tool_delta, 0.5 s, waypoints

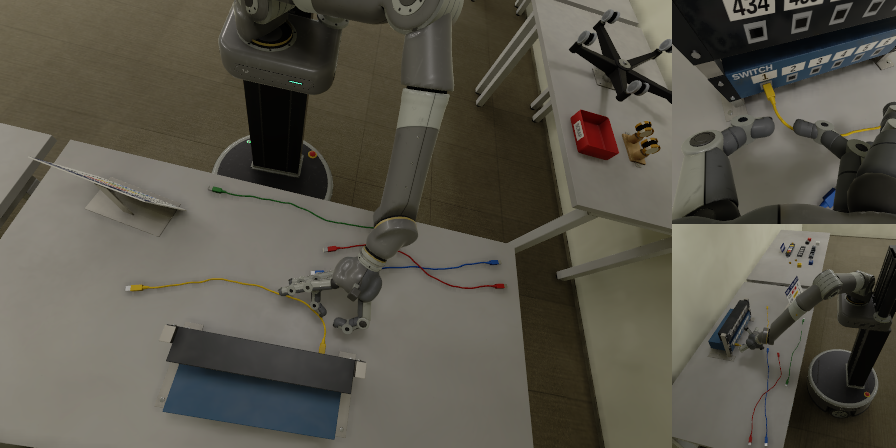R 116 741 84, -40 68 -62, -84 0 54, 22, tips 0 -24 158, 30 124 157, 0 22 160, -30 123 159. Base. Camera 820, 16 90 41, 98 -18 0

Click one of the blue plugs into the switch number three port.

R449525443453499542501t500500500i500500500m500501500r500502498 B500500500
